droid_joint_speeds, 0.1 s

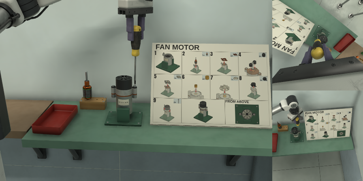R joints 1 107 78 72 77 106 59, 695 -366 306, 0 0 -100, -70 72 0, 33. Torso joints 626. Camera -285 -422 472, 94 5 -34, 6 -100 0

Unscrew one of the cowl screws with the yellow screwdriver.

[-0.01, -0.09, -0.13, 0.05, 0.13, 0.04, 2.23, 0.79, 0.000]
